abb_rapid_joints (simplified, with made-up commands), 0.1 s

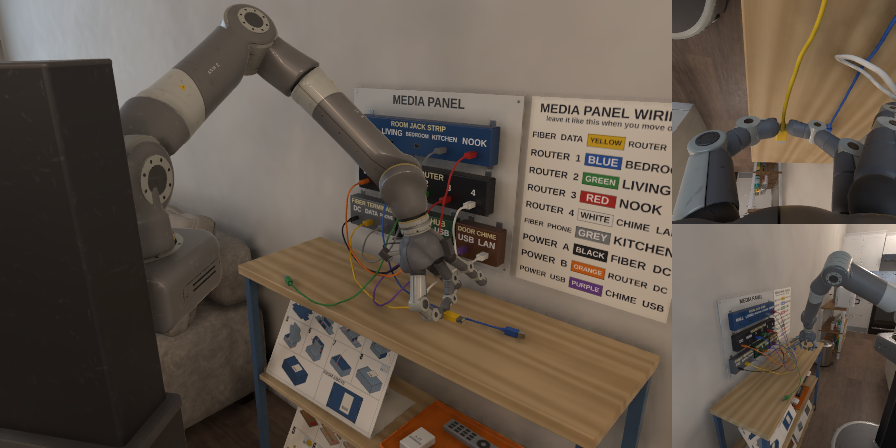R joints 5 59 -50 111 -114 -31 126, 384 -443 70, -9 -32 -94, 90 -43 6, 8, tips 0 -18 158, 30 123 159, 0 13 161, -30 126 155. Torso joints 808. Base. Camera -561 -465 582, 92 23 -33, 23 -97 -3
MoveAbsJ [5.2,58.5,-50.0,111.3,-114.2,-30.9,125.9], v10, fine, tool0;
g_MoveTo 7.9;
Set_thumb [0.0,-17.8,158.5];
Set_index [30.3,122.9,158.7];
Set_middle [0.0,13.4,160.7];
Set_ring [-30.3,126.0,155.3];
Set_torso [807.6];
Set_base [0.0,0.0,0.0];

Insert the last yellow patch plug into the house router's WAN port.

MoveAbsJ [5.6,50.0,-48.5,120.9,-113.2,-26.1,112.1], v400, fine, tool0;
g_MoveTo 0.0;
Set_thumb [0.0,-9.2,153.5];
Set_index [30.3,125.9,155.7];
Set_middle [0.0,0.2,153.6];
Set_ring [-30.3,126.3,155.1];
